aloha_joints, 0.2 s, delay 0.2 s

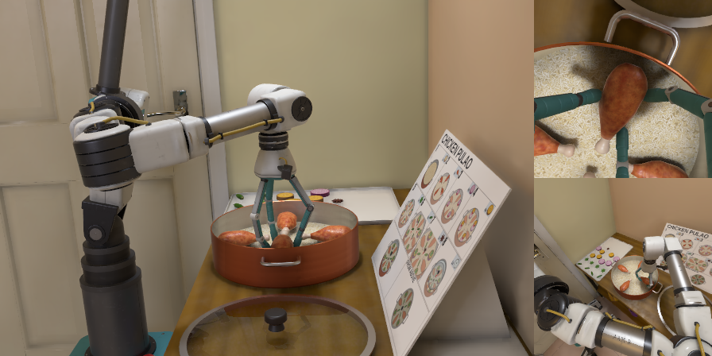R joints 114 75 -93 112 -85 96 48, 484 -330 74, -1 0 -100, -98 18 1, 51, tips 0 -34 199, 28 15 199, -27 14 199. Torso joints 174. Base. Camera 564 -1601 549, -7 96 -25, 100 6 -7
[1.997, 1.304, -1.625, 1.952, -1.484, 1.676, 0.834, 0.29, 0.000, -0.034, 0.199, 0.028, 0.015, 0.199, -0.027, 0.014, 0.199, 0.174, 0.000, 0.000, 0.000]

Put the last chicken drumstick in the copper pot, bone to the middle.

[1.959, 1.309, -1.637, 1.962, -1.513, 1.631, 0.837, 0.21, 0.000, -0.026, 0.198, 0.023, 0.009, 0.198, -0.022, 0.008, 0.197, 0.174, 0.000, 0.000, 0.000]
